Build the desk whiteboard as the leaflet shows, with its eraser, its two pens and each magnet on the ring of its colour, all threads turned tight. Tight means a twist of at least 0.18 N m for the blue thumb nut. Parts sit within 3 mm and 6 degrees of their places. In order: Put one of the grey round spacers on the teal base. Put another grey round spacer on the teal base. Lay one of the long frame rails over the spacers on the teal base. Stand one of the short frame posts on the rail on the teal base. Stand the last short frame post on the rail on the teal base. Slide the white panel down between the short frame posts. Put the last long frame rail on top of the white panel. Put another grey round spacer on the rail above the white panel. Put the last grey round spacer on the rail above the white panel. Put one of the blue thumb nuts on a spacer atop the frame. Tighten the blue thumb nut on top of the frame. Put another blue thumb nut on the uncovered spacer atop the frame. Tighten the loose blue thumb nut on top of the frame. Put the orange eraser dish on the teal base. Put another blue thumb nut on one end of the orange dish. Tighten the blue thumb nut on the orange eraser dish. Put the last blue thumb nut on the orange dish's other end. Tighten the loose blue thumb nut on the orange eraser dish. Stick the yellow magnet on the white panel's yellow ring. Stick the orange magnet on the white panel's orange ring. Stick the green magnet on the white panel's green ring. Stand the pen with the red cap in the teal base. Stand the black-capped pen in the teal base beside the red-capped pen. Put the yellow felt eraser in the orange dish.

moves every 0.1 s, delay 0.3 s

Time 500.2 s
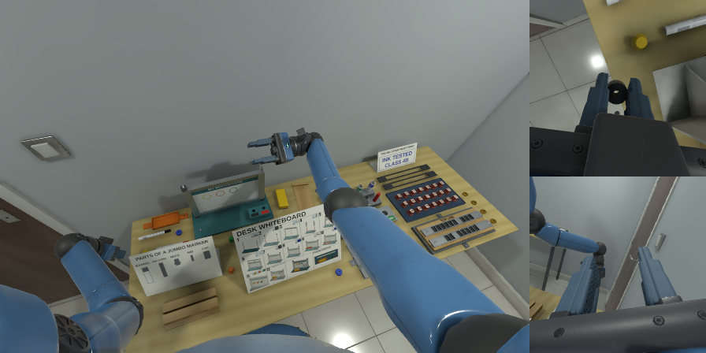C552 R489625373410481461475448582045e548615319 L359718331502597524598502481023e418647267 E500552

L536477515494490502500
L530475510497491501500
L523476507499492501500
L518480504501494500500
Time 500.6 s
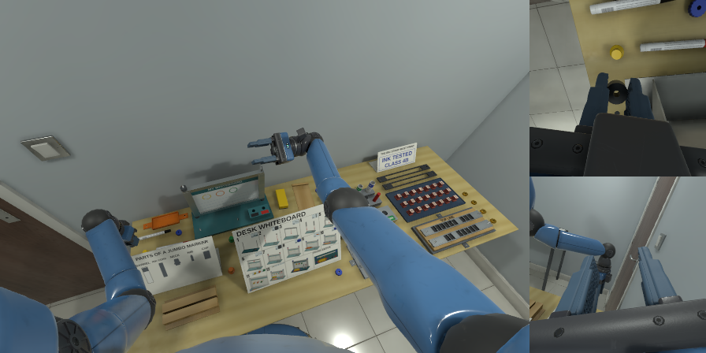C552 R489625373410481461475448582045e547615319 L370713339496599512600504497023e424648270 E500552

L514484502502496499500
L507491500
L502498500
hold
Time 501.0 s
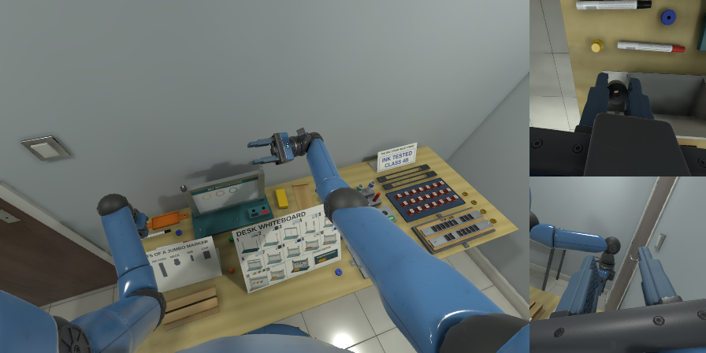C552 R489625373410481461475448582045e547615319 L383702343492599508599507511023e429649270 E500552

L500500500
hold
B501496500
B503490500
